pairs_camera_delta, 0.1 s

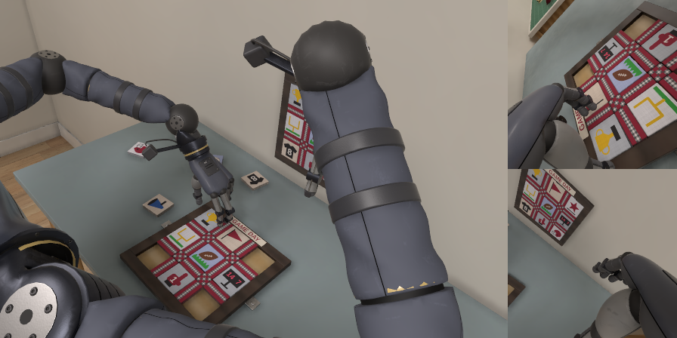R 113 -1 566, -7 78 62, 64 -44 63, 96, tips 15 -12 123, 21 106 124, 4 106 125, -13 107 122, -28 104 102. L -102 97 947, -3 76 65, -70 -48 53, 72, tips 15 -3 124, 24 -90 126, 6 -90 125, -9 -40 65, -21 -39 59. Camera 721, 7 -78 -62

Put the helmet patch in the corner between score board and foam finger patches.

R: position x=+0 y=+0 z=+0 thumb thumb_x=+0 thumb_y=+0 thumb_z=+0 | L: position x=-2 y=-5 z=-1 rotation rx=+0.0 ry=-0.2 rz=-0.1 grip=+1 thumb thumb_x=+0 thumb_y=+1 thumb_z=+0 index index_x=+0 index_y=+0 index_z=+0 middle middle_x=+0 middle_y=+0 middle_z=+0 ring ring_x=+0 ring_y=+0 ring_z=+0 little little_x=+0 little_y=+0 little_z=+0
